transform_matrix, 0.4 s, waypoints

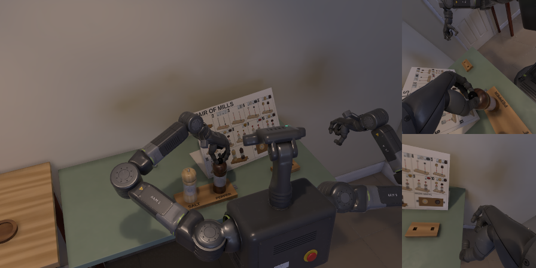R 372 -472 174, 11 38 -92, 95 -30 -1, 29, tips 16 17 107, 16 77 107, 6 43 74, -10 40 66, -21 40 59. L 424 27 190, 0 0 -100, 7 100 0, 11, tips 27 -34 123, 24 -64 126, 5 -57 124, -10 -40 58, -21 -40 53. Base. Camera -531 452 1164, 73 -27 -63, -36 -93 -2
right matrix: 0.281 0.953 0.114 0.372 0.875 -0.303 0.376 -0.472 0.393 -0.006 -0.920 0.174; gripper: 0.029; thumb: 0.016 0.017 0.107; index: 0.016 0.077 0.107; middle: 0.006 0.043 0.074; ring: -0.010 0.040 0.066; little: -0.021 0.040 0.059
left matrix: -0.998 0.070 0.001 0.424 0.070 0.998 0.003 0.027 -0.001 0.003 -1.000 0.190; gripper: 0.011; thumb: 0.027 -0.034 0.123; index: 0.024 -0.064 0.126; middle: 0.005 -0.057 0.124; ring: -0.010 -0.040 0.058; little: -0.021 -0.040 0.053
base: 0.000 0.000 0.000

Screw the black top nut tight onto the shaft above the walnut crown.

right matrix: 0.280 0.953 0.117 0.371 0.876 -0.303 0.376 -0.472 0.394 -0.003 -0.919 0.175; thumb: 0.016 0.016 0.107; middle: 0.006 0.043 0.073
left matrix: -0.982 0.190 0.003 0.423 0.190 0.982 -0.005 0.027 -0.004 -0.005 -1.000 0.190; gripper: 0.000; thumb: 0.011 -0.064 0.110; index: 0.021 -0.043 0.118; middle: 0.006 -0.049 0.120; ring: -0.011 -0.042 0.056; little: -0.021 -0.041 0.051
